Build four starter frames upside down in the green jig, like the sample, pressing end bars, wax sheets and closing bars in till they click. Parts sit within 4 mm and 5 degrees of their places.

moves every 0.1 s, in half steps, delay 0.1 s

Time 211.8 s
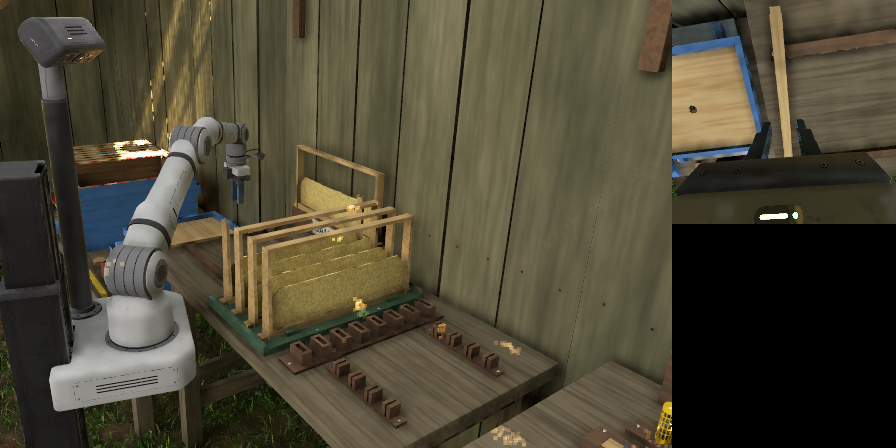C521 R420661713501600499555499417035e405586623

R465594478
R476584483
R485574490
R494560497
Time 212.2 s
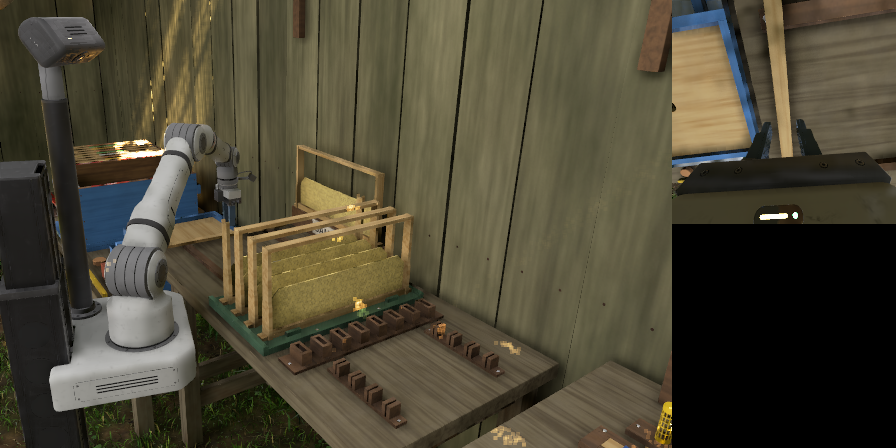C521 R414679709501600499555499417035e402587624

R498548498
R500528500
hold
hold
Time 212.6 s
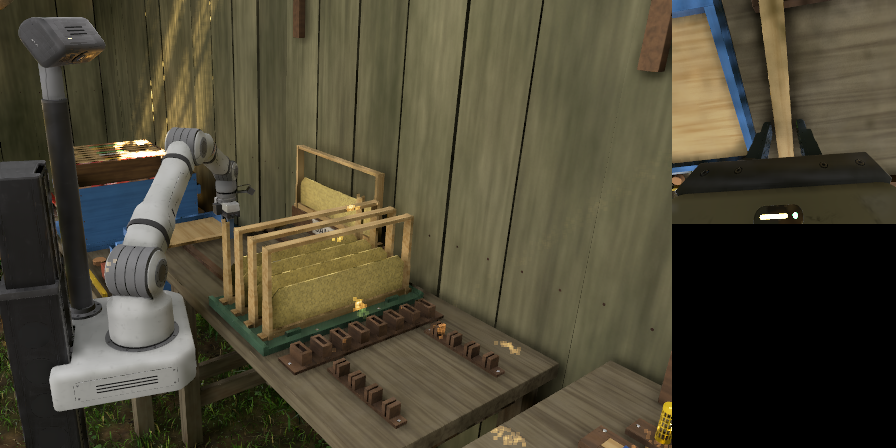C521 R413687709501600499555499417035e402590626

R502498500502502500465
hold
R500500498500500500500
hold
